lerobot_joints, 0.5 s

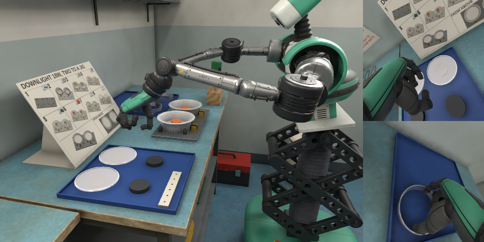R joints 107 0 -114 43 72 -67 81, 734 -46 811, 0 0 -100, 88 -48 0, 48, tips 10 5 125, 19 92 126, 6 44 74, -10 40 66, -21 39 59. L joints 82 78 -60 91 72 -65 24, 591 469 904, -1 0 -100, -98 -18 1, 14, tips 17 -26 106, 18 -68 108, 6 -44 74, -10 -40 66, -21 -39 59. Torso joints 158. Base. Camera 279 1169 1229, 22 -91 -36, -97 -24 0
{"right_j1.pos": 107.1, "right_j2.pos": -0.1, "right_j3.pos": -113.6, "right_j4.pos": 42.8, "right_j5.pos": 72.5, "right_j6.pos": -66.6, "right_j7.pos": 80.5, "right_grip.pos": 50, "right_thumb_x.pos": 10.1, "right_thumb_y.pos": 4.6, "right_thumb_z.pos": 124.7, "right_index_x.pos": 19.3, "right_index_y.pos": 92.5, "right_index_z.pos": 125.8, "right_middle_x.pos": 6.2, "right_middle_y.pos": 43.6, "right_middle_z.pos": 74.2, "right_ring_x.pos": -10.0, "right_ring_y.pos": 40.4, "right_ring_z.pos": 66.0, "right_little_x.pos": -21.0, "right_little_y.pos": 38.9, "right_little_z.pos": 59.2, "left_j1.pos": 82.4, "left_j2.pos": 78.0, "left_j3.pos": -59.7, "left_j4.pos": 91.0, "left_j5.pos": 71.9, "left_j6.pos": -65.4, "left_j7.pos": 23.6, "left_grip.pos": 15, "left_thumb_x.pos": 17.3, "left_thumb_y.pos": -26.4, "left_thumb_z.pos": 106.3, "left_index_x.pos": 17.7, "left_index_y.pos": -68.1, "left_index_z.pos": 107.7, "left_middle_x.pos": 6.1, "left_middle_y.pos": -43.5, "left_middle_z.pos": 74.2, "left_ring_x.pos": -9.7, "left_ring_y.pos": -40.3, "left_ring_z.pos": 65.8, "left_little_x.pos": -21.1, "left_little_y.pos": -39.3, "left_little_z.pos": 59.4, "t1.pos": 158.2, "forward.pos": 0.0, "left.pos": 0.0, "turn_left.pos": 0.0}

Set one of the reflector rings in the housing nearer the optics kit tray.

{"right_j1.pos": 108.2, "right_j2.pos": 0.4, "right_j3.pos": -113.1, "right_j4.pos": 43.8, "right_j5.pos": 72.6, "right_j6.pos": -67.5, "right_j7.pos": 80.4, "right_grip.pos": 67, "right_thumb_x.pos": 9.4, "right_thumb_y.pos": -5.9, "right_thumb_z.pos": 123.1, "right_index_x.pos": 19.6, "right_index_y.pos": 104.0, "right_index_z.pos": 123.3, "right_middle_x.pos": 6.2, "right_middle_y.pos": 43.6, "right_middle_z.pos": 74.9, "right_ring_x.pos": -9.3, "right_ring_y.pos": 40.4, "right_ring_z.pos": 66.0, "right_little_x.pos": -20.7, "right_little_y.pos": 38.8, "right_little_z.pos": 59.2, "left_j1.pos": 82.4, "left_j2.pos": 78.0, "left_j3.pos": -59.7, "left_j4.pos": 91.0, "left_j5.pos": 71.9, "left_j6.pos": -65.3, "left_j7.pos": 23.6, "left_grip.pos": 15, "left_thumb_x.pos": 17.2, "left_thumb_y.pos": -25.7, "left_thumb_z.pos": 106.0, "left_index_x.pos": 17.3, "left_index_y.pos": -68.3, "left_index_z.pos": 107.5, "left_middle_x.pos": 6.1, "left_middle_y.pos": -43.4, "left_middle_z.pos": 73.7, "left_ring_x.pos": -9.8, "left_ring_y.pos": -40.3, "left_ring_z.pos": 65.3, "left_little_x.pos": -20.8, "left_little_y.pos": -39.4, "left_little_z.pos": 59.4, "t1.pos": 158.2, "forward.pos": 0.0, "left.pos": 0.0, "turn_left.pos": 0.0}
